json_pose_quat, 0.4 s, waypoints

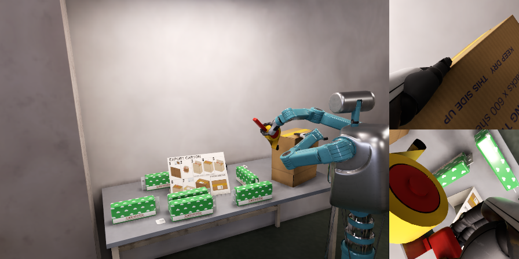R 593 64 1226, 97 -22 -2, 4 30 -95, 20, tips 16 28 124, 24 67 127, 6 59 125. L 435 -205 1070, 34 -35 -87, -74 47 -48, 30, tips 55 -104 74, 26 -144 97, 4 -154 101. Base. Camera -341 1588 1607, 71 -67 -21, -69 -72 -5
{"right": {"position": [0.593, 0.064, 1.226], "rotation": [0.513, -0.356, 0.621, -0.473], "gripper": 0.020, "thumb": [0.016, 0.028, 0.124], "index": [0.024, 0.067, 0.127], "middle": [0.006, 0.059, 0.125]}, "left": {"position": [0.435, -0.205, 1.070], "rotation": [0.067, -0.453, 0.855, -0.243], "gripper": 0.030, "thumb": [0.055, -0.104, 0.074], "index": [0.026, -0.144, 0.097], "middle": [0.004, -0.154, 0.101]}, "base": [0.000, 0.000, 0.000]}

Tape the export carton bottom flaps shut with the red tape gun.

{"right": {"position": [0.592, 0.055, 1.263], "rotation": [0.570, -0.273, 0.671, -0.387], "gripper": 0.005, "thumb": [0.009, 0.042, 0.119], "index": [0.023, 0.051, 0.122], "middle": [0.006, 0.054, 0.123]}, "left": {"position": [0.436, -0.204, 1.062], "rotation": [0.057, -0.457, 0.859, -0.223], "gripper": 0.013, "thumb": [0.056, -0.104, 0.074], "index": [0.026, -0.142, 0.097], "middle": [0.004, -0.138, 0.115]}}
